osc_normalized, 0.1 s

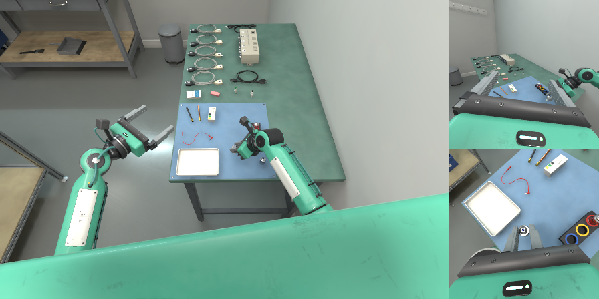R 594 -128 93, 43 44 -79, 71 -70 0, 23. L 590 131 322, 68 -72 -9, -73 -68 -7, 110. Camera 123 -10 855, 52 -8 -85, -15 -99 0

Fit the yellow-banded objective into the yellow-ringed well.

[0.067, -0.082, 0.011, 0.009, -0.013, -0.056, 1.00, 0.000, 0.000, 0.000, 0.000, 0.000, 0.000, -1.00]
